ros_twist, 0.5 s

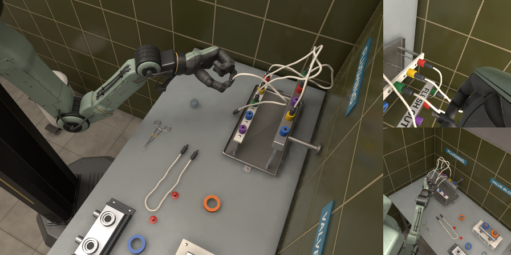R 688 -3 1120, 80 -51 -32, 54 84 0, 0, tips 25 43 128, 24 68 131, 8 54 75, -14 51 67. Base. Camera 521 -584 1770, 4 55 -83, 100 -7 0

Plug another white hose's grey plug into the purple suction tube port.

twist: {linear: {x: 0.060, y: -0.126, z: -0.092}, angular: {x: -0.31, y: -0.36, z: 0.22}}
gripper: {position: 0.000}
thumb: {thumb_x: -0.001, thumb_y: -0.002, thumb_z: 0.002}
index: {index_x: -0.001, index_y: 0.000, index_z: 0.000}
middle: {middle_x: 0.000, middle_y: 0.000, middle_z: 0.000}
ring: {ring_x: 0.000, ring_y: 0.000, ring_z: 0.000}
cmd_vel: {linear: {x: 0.000, y: 0.000}, angular: {z: 0.000}}
